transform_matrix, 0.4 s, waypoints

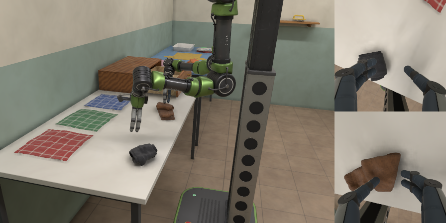R 385 -244 51, -1 26 -97, 3 -97 -26, 46, tips 0 -32 146, 12 31 147, -12 31 147. L 396 332 137, 13 5 -99, 36 -93 0, 59, tips 0 39 146, 12 -38 147, -12 -38 146. Base. Camera 30 1386 642, 19 -91 -37, -98 -22 3
right matrix: 1.000 0.028 -0.009 0.385 0.029 -0.965 0.259 -0.244 -0.002 -0.259 -0.966 0.051; gripper: 0.046; thumb: 0.000 -0.032 0.146; index: 0.012 0.031 0.147; middle: -0.012 0.031 0.147
left matrix: 0.922 0.364 0.131 0.396 0.360 -0.932 0.051 0.332 0.141 0.000 -0.990 0.137; gripper: 0.059; thumb: 0.000 0.039 0.146; index: 0.012 -0.038 0.147; middle: -0.012 -0.038 0.146
base: 0.000 0.000 0.000

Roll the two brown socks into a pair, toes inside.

right matrix: 1.000 0.021 -0.007 0.384 0.022 -0.976 0.219 -0.244 -0.002 -0.219 -0.976 0.024; index: 0.012 0.030 0.146; middle: -0.012 0.030 0.147
left gripper: 0.060
